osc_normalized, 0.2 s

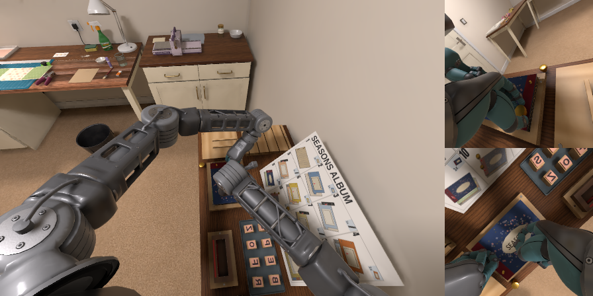R 422 274 72, 37 75 -55, -24 -49 -83, 0, tips 33 78 94, 29 110 121, 5 40 64, -10 37 58. L 513 307 30, 0 0 -100, 100 1 0, 21, tips 16 -28 124, 24 -64 125, 6 -65 125, -10 -40 59. Base. Head 48 55. Camera 209 54 686, 39 43 -82, 74 -67 0

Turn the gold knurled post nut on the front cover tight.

[0.000, 0.000, 0.000, 0.000, 0.000, 0.000, 1.00, 0.000, 0.000, 0.000, 0.000, 0.000, 0.000, 0.000, 0.000, 0.000, 0.000, 0.000, 0.000, 0.000, 0.000, 0.000, -0.007, -0.004, -0.005, 0.54, 0.000, 0.000, 0.000, 0.000, 0.000, 0.000, 0.000, 0.000, 0.000, 0.000, 0.000, 0.000, 0.000, 0.000, 0.000, 0.000, 0.000]
